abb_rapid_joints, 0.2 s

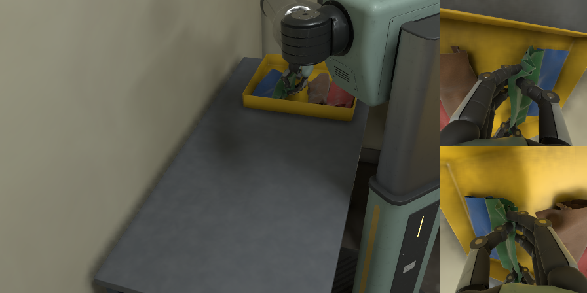R joints 88 30 -122 77 -40 3 -83, 652 -179 62, 23 20 -95, -70 -65 -31, 0, tips 0 -10 145, 23 -3 143, 0 7 149, -23 -1 145. L joints 85 -18 -123 60 -70 -4 35, 548 -69 59, 22 21 -95, 69 65 30, 0, tips 0 11 143, 23 5 144, 0 -6 147, -23 0 145. Torso joints 815. Base. Camera -732 843 998, 72 -33 -61, -47 -88 -7
T_ROB_R: MoveAbsJ [88.4,30.2,-121.6,77.0,-40.4,2.9,-82.8], vmax, fine, tool0;
T_ROB_R: g_MoveTo 0.0;
T_ROB_R: Set_thumb [0.0,-9.9,144.8];
T_ROB_R: Set_index [23.0,-2.7,143.2];
T_ROB_R: Set_middle [0.0,7.3,148.7];
T_ROB_R: Set_ring [-23.0,-0.8,145.3];
T_ROB_L: MoveAbsJ [85.5,-17.9,-122.5,60.3,-70.5,-3.7,35.1], vmax, fine, tool0;
T_ROB_L: g_MoveTo 0.0;
T_ROB_L: Set_thumb [0.0,11.0,143.1];
T_ROB_L: Set_index [23.0,5.2,143.5];
T_ROB_L: Set_middle [0.0,-6.2,146.9];
T_ROB_L: Set_ring [-23.0,0.3,144.8];
Set_torso [815.3];
Set_base [0.0,0.0,0.0];

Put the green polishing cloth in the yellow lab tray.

T_ROB_R: MoveAbsJ [87.0,31.4,-121.9,77.6,-38.1,2.0,-83.8], vmax, fine, tool0;
T_ROB_R: Set_thumb [0.0,4.9,137.6];
T_ROB_R: Set_index [23.0,-3.0,143.1];
T_ROB_R: Set_middle [0.0,-6.4,143.0];
T_ROB_R: Set_ring [-23.0,-5.5,142.9];
T_ROB_L: MoveAbsJ [82.9,-18.8,-122.0,58.3,-71.1,-5.8,34.3], vmax, fine, tool0;
T_ROB_L: Set_thumb [0.0,0.1,138.1];
T_ROB_L: Set_index [23.0,6.1,143.0];
T_ROB_L: Set_middle [0.0,3.8,142.6];
T_ROB_L: Set_ring [-23.0,3.4,143.0];
Set_torso [816.6];
Set_base [-0.1,-0.1,0.0];
